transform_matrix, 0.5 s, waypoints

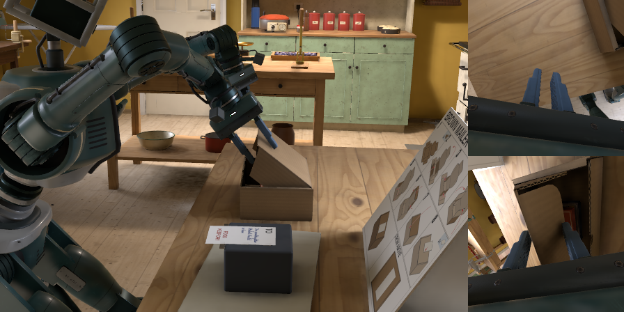R 491 -52 133, 59 -1 -81, -81 1 -59, 49. L 460 236 153, 36 0 -93, -58 -78 -22, 16. Base. Camera 478 -1391 500, -3 96 -27, 100 4 1
right matrix: -0.016 -0.809 0.588 0.491 -1.000 0.012 -0.010 -0.052 0.001 -0.588 -0.809 0.133; gripper: 0.049
left matrix: 0.730 -0.583 0.356 0.460 -0.622 -0.783 -0.005 0.236 0.282 -0.218 -0.934 0.153; gripper: 0.016
base: 0.000 0.000 0.000

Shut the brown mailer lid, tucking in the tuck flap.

right matrix: -0.013 -0.639 0.769 0.481 -1.000 0.008 -0.010 -0.052 0.001 -0.769 -0.639 0.102; gripper: 0.048
left matrix: 0.716 -0.610 0.340 0.460 -0.649 -0.761 0.002 0.239 0.258 -0.222 -0.940 0.154
